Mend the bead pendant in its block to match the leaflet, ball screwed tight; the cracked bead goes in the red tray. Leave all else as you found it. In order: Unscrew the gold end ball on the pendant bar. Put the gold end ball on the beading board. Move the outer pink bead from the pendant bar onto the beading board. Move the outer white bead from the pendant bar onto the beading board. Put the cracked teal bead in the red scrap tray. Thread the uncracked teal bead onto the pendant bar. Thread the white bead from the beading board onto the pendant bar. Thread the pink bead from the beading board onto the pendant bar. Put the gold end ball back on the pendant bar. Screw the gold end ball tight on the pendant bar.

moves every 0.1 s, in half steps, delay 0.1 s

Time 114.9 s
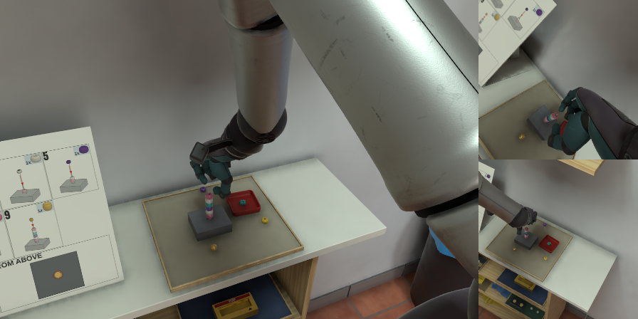C535 R490620402500600500434500575014t517526606i517568608m506543574r490541565l479539559e504495335

hold
Rt500500501i500501502m500500501
Rt501494509i500509511m499501512
Rt500481517i500523517m498514535
Rt500469516i504532514m499537547
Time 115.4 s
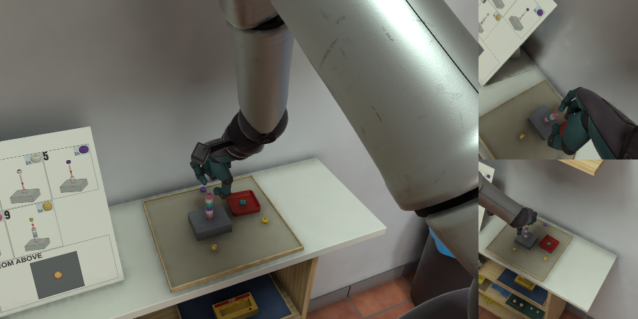C535 R490620402500600500434500575016t518525609i517570612m506543577r490540566l479539559e504495335

Rt498470508i505525506m501558537
Rt498479500i506511500m502544516
Ri504505499m501527502
Rt499496499m500512499
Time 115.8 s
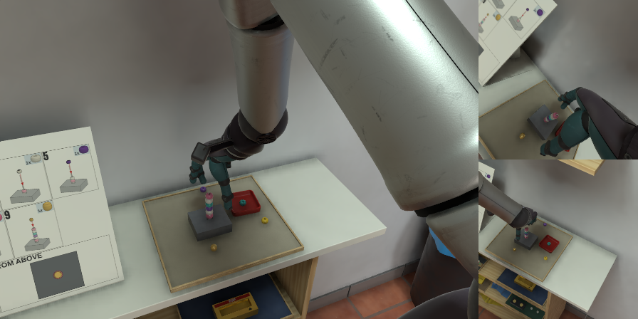C535 R490620402500600500434500575092t516492624i522602625m506595626r490540566l479539559e504495335

Rm500507500
Rt499502501i500501500m500499500
R501500497500498500500t500517501i500489500m500488500
R501502497500492500500
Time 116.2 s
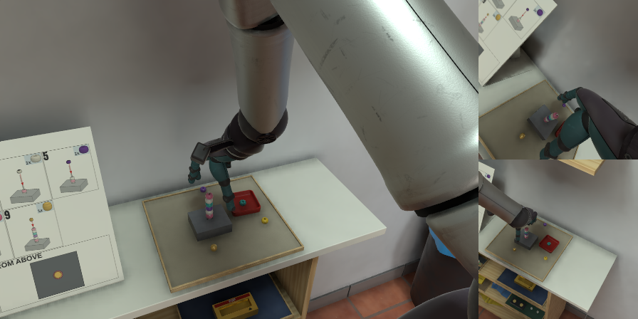C535 R490620402500600500434500575096t515488623i524604625m506605625r490540566l479539559e504495335

R502508495500482500500t500513500i500489500m500488500
R503512492500472500500t500511500i500489500m500488500
R504518489500464500500t500515500i500488500m500488500
R504518487501460502500t500514500i500489500m500488500
